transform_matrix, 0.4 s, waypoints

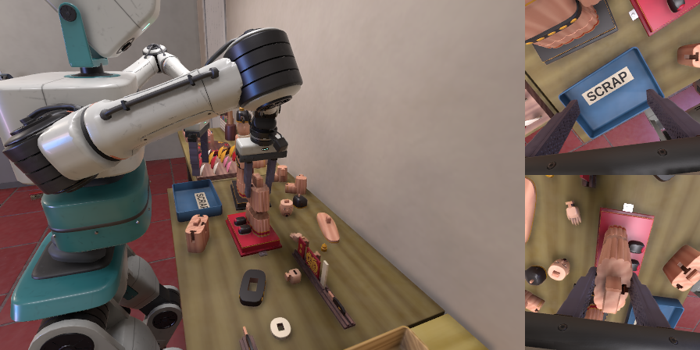R 428 -13 151, 0 19 -98, -100 -2 0, 50. L 297 218 157, 0 0 -100, -39 -92 0, 110. Base. Camera 199 -684 518, 31 86 -41, 94 -33 1
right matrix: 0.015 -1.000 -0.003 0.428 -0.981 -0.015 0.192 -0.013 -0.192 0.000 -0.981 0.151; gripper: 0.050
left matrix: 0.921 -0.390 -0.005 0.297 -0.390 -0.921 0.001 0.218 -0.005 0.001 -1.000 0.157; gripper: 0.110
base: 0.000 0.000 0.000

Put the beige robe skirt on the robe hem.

right matrix: 0.018 -1.000 -0.002 0.428 -0.979 -0.018 0.202 -0.012 -0.202 -0.002 -0.979 0.144; gripper: 0.040
left matrix: 0.921 -0.390 -0.004 0.297 -0.390 -0.921 0.001 0.218 -0.004 0.001 -1.000 0.157
